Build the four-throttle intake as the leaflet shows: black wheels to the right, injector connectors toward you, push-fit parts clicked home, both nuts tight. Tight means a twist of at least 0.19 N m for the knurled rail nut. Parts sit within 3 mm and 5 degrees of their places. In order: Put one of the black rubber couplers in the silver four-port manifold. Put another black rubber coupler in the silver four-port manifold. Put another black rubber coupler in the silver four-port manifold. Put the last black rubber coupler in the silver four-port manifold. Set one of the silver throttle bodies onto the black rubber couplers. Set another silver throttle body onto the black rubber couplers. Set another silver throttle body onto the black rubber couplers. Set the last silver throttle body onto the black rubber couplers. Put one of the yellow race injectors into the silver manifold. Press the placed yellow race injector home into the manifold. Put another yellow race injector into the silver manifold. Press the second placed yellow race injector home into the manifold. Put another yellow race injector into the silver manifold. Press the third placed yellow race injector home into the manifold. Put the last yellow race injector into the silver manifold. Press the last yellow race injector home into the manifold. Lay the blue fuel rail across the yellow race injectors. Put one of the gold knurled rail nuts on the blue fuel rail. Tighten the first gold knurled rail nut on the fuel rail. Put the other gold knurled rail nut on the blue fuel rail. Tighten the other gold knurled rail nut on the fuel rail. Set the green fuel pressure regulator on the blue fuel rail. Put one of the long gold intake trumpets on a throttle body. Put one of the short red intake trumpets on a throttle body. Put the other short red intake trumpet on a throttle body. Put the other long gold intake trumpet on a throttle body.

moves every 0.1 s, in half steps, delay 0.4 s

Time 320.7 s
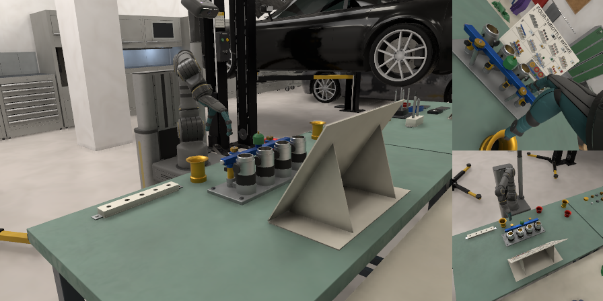C516 R491565529500600500579500439081t513489603i518586605m503589605e458515620

R450540498502418501500
R452544499502418501500
R454550499502422501500
R462554498500432500500
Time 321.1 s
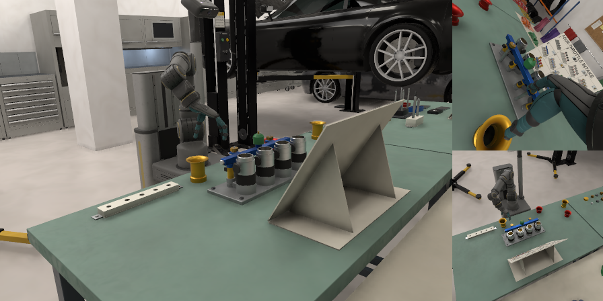C516 R484569528500600499598500479081t513489603i518586605m503589605e459515609

R475542499500452500500
R487524499
hold
hold
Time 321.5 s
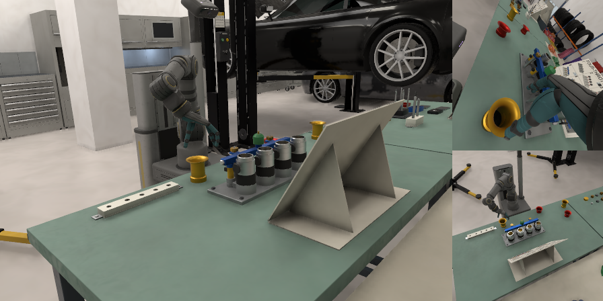C516 R478575528500600500598500518081t513489603i518586605m503589605e461517596

hold
hold
R501508498
R501516498
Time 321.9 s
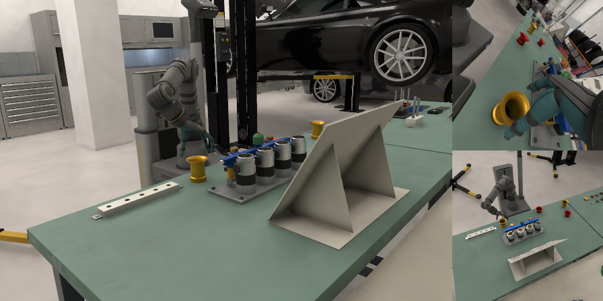C516 R473581528500600500590500543081t513489603i518586605m503589605e462519590

R501528498
R501536498
R501540498
R501540498t500507501i500499500m500497500
R500532500t500510501i500497500m500495500
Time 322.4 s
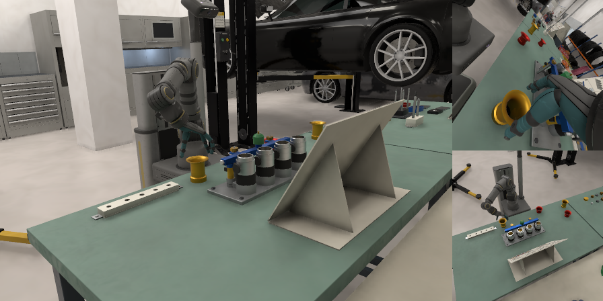C516 R473582528500600500590500543081t513489603i518586605m503589605e462519590

R500522500t500509501i500499500m500495500
R500514500t500501500i500504499m500495500
Rm500495500
Rm500495500
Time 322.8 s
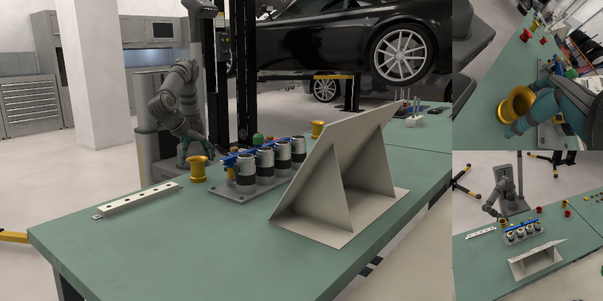C516 R474588528500600500590500543081t513492604i518585606m503588605e462519588

Rm500495500
Rm500495500
Rm500495500
Rm500495500
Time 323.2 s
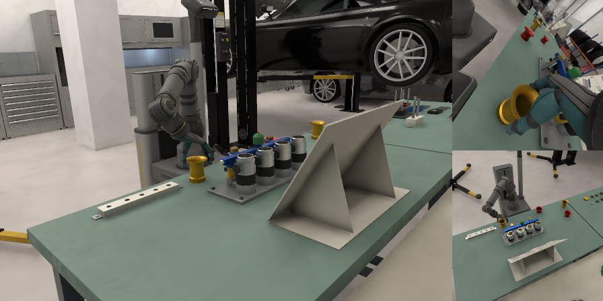C516 R473591528500600500590500543077t513495604i518586605m503582605e463520587

Rm500495500
Rm500495500
Rm500495500
Rm500495500
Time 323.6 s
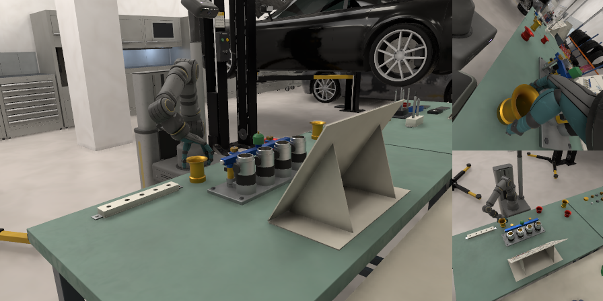C516 R473591528500600500590500543075t513494604i518587605m503576605e463520587

Rm500495500
Rm500495500
Rm500495500
Rm500495500
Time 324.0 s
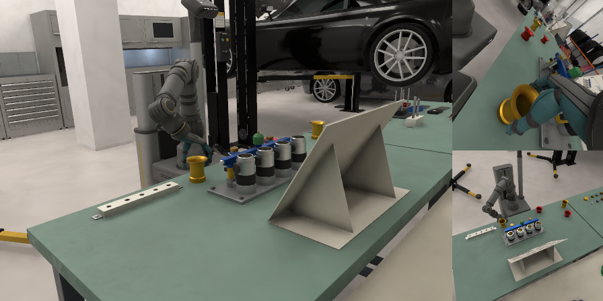C516 R473591528500600500590500543072t513494604i518587605m503570605e463520587

Rt500503501m501500500
Rt500509502i500497501m500499500
Rt500514502i500493502m500498499
Rt500517501i500491502m500495498
Rt500515501m500494498
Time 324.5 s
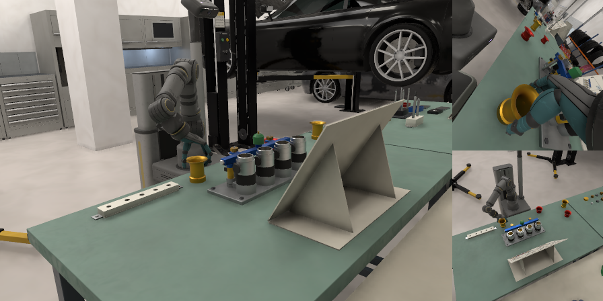C516 R473591528500600500590500543069t513494604i518587605m503564605e463520587

Rt500513501m500493499
Rt500511501
hold
hold
R505482496500504500500
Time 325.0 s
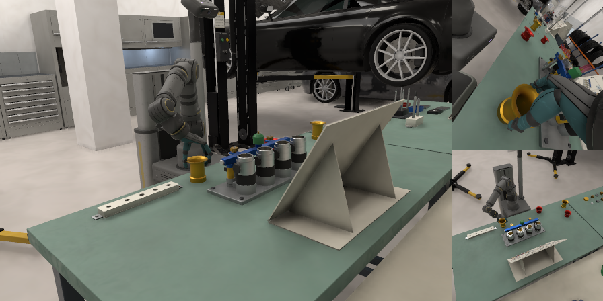C516 R473591528500600500590500543061t513501605i518583606m504566605e463520587

R510462492500512500500
R523434481500526500500
R533416471500542500500
R547404460500556500500
R552400454500566500500
R555402453500572500500
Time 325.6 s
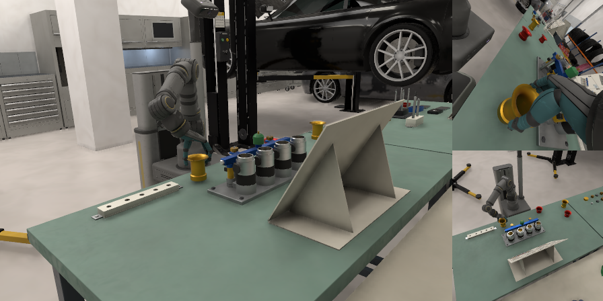C516 R474589528500600500591500541061t513500605i518582606m503566605e463520588

R556406452498574499500
R557412450498576499500
R560418449499576497500
R566428443499576497500
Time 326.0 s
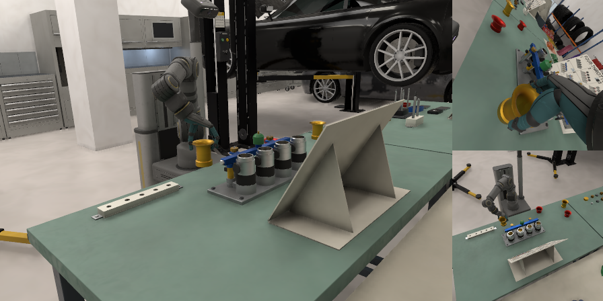C516 R481573522499600500599501511061t513500605i518582606m503566605e463518592

R570438439499574497500
R576452433498572499500
R581468429498570499500
R582486427498564499500
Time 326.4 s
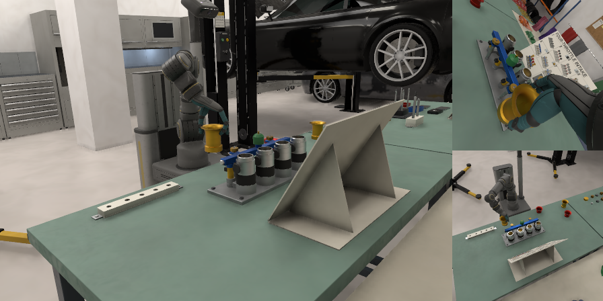C516 R490560514499600500596501471061t513500605i518582606m503566605e463517596

R578502430497556498500
R563516444497544501500
R545526459497530501500
R526522476497518501500
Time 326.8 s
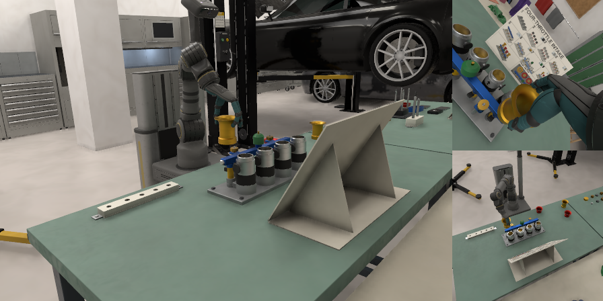C516 R502552504499600501577501436061t513500605i518582606m503566605e466518594

hold
R505506496
hold
hold
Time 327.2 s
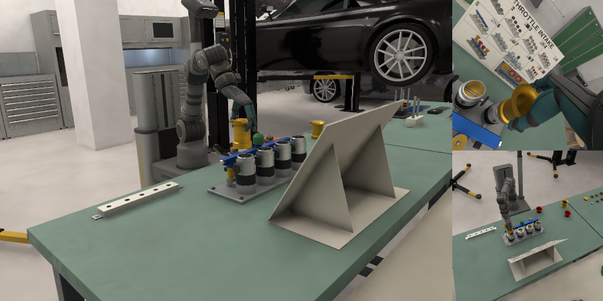C516 R511555495500600500560501420061t513500605i518582606m503566605e472520589

hold
R500502500t499521500i500489502m500490497
R501506498t500535496i499480502m500485496
R501510498501500498500t501537495i499478502
R501514498t502537494i499477501m501482495
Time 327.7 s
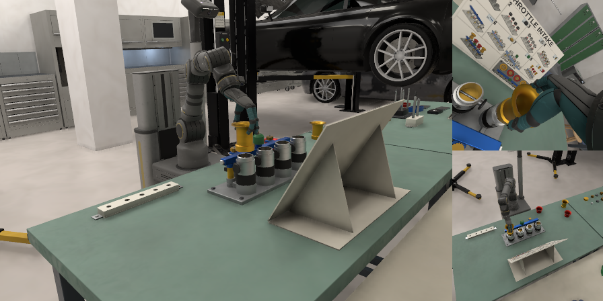C516 R512556494500600500558500419061t513500605i518582606m503566605e473521588

R499514497i500476501
R501514498t501533495
R501514498
R500514500
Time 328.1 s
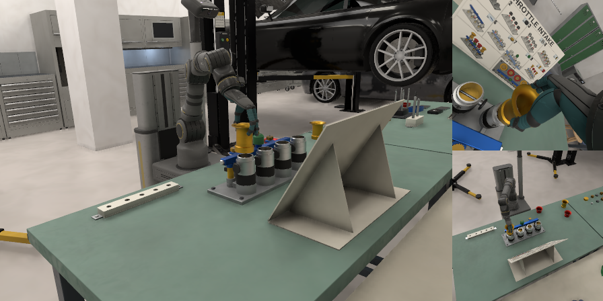C516 R512557494500600500558500419056t513505604i517581606m503566605e473521588

R500514500
R500516500t502535495i499480501
R500516500
R500516500
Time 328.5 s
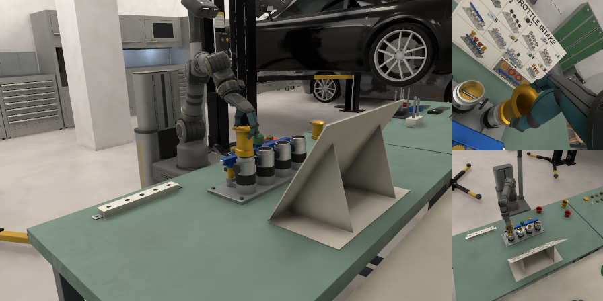C516 R512559494500600500558500419055t512505604i518579607m504565605e473521588

R500514500
R500514500
R498514499
R500518500
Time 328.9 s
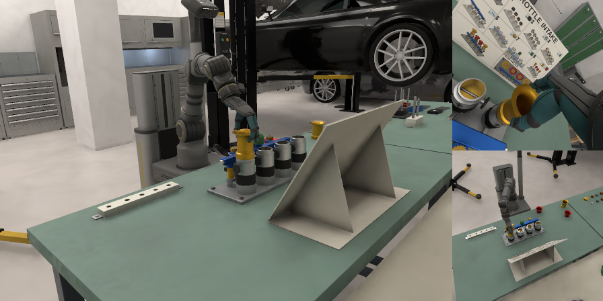C516 R512562494500600500558500419055t513505604i518579607m504565605e473521588

R501522498
R501526498
R501530498t503535495
R501534498t503536494i499478501m500485496
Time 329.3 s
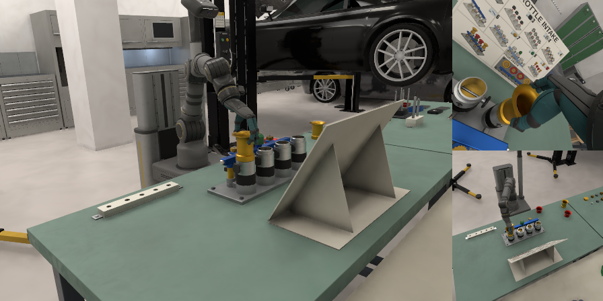C516 R512563494501600499558499419055t512505604i518579607m504565605e473520589

R501536498
R501500498
hold
R502500497502500501500
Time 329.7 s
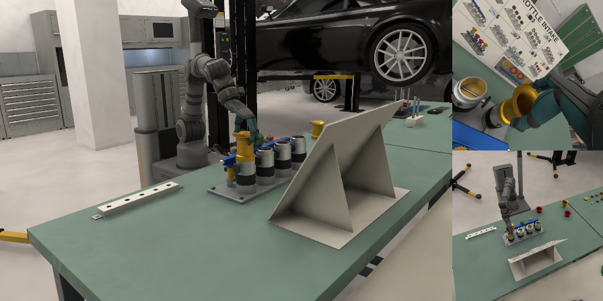C516 R512564494501600499558498419055t512505604i518579607m504565605e473520589

R501502498
hold
hold
R501498498503500502500
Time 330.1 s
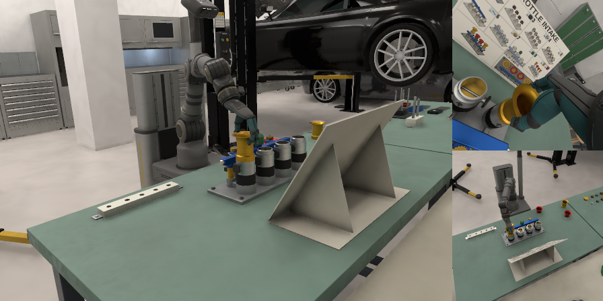C516 R512563494501600499558499419055t513505604i518579607m504565605e473520589

R501494498
hold
hold
hold
hold
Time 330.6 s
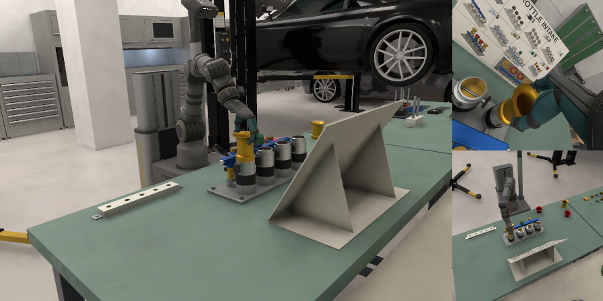C516 R512563494501600499558499419055t513505604i518579607m504565605e472520589

R501496498t501518499i499489501m500492498
R501498498t499500500i500499500m500499500
Rt500499500i500501500m500501500
Rt500499500i500502500m500502500
Rt500499500i500501500m500502500
Rt500499500i500501500m500502500
R500496500t500492500i500503499m500513499
Rt500486499i500505499m500521500
Rt500485497i499506498m500520500
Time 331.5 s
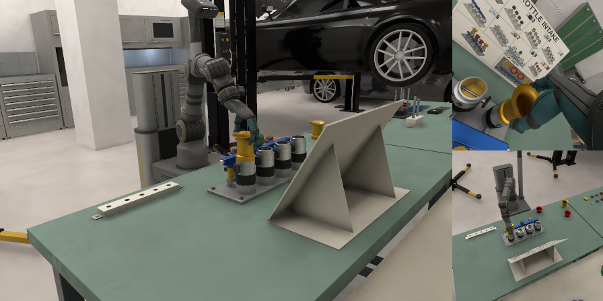C516 R512563494501600500558499419061t513502604i518583606m504567605e473520589

Rt500493499i499504499
R499498497t501500500
R499496497t500503501
R501486498
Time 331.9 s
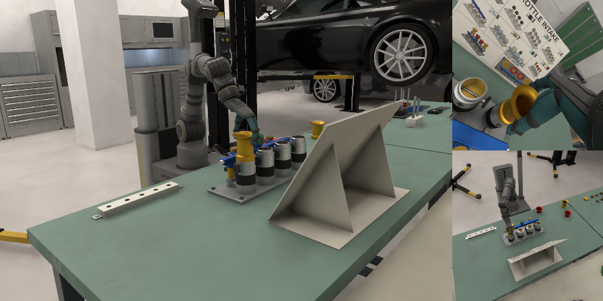C516 R512563494501600500558500419081t513491604i518587605m504582606e473520588

R500476500
R500460500
R500450500
R500458500
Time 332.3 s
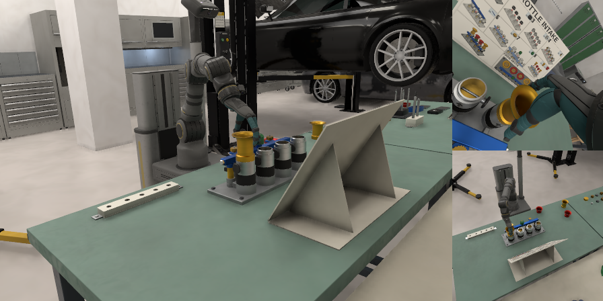C516 R512562494501600500558500419081t513488603i517590604m504590606e473521588

hold
hold
hold
hold
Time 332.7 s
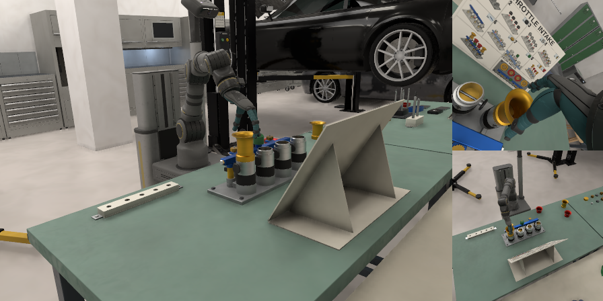C516 R512556494501600500558500419081t513489603i517590604m504590605e473521588

hold
R503488511500502500500
R507478527500506500500
R515476557500512500500
R524482586500520500500
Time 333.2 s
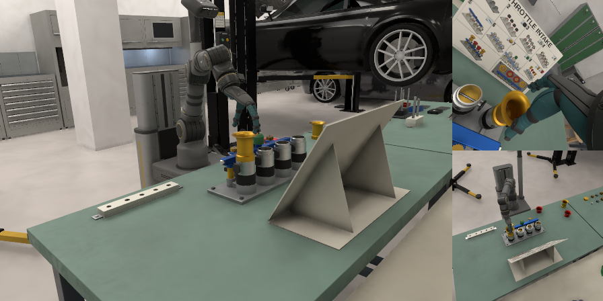C516 R512554494501600500558500419081t513489603i517590604m504590605e473521587

R531490613500528500500
R536494632500532500500
R537496642500538500500
R540498646500540500500
